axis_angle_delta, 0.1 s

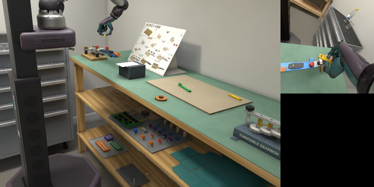R 480 268 1027, -1 0 -100, -84 54 1, 3, tips 18 34 106, 18 58 108, 6 45 62, -10 43 56, -22 42 51. Base. Camera -328 -1318 1301, 54 76 -36, 83 -56 4

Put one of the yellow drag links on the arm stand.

position: -1.7 5.0 0.0; rotation: 0.02 0.04 1.00 12.0; gripper: 0.0; thumb: 0.0 0.4 -0.2; index: 0.1 -0.5 -0.3; middle: 0.0 0.0 0.0; ring: 0.0 -0.1 0.0; little: 0.1 0.0 0.0
